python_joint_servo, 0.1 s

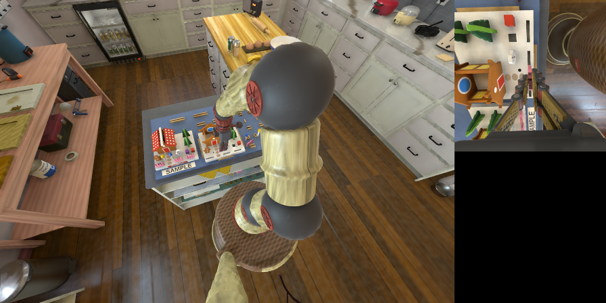R joints 18 -12 37 117 5 38 -92, 388 -103 118, 1 5 -100, -94 34 1, 6. Torso joints 221. Base. Camera 27 149 836, 39 -31 -87, -62 -79 0
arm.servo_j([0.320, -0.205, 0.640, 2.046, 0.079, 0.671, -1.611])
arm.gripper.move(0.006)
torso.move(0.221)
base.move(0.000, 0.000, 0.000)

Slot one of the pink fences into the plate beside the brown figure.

arm.servo_j([0.203, -0.176, 0.648, 2.027, 0.121, 0.654, -1.520])
arm.gripper.move(0.000)
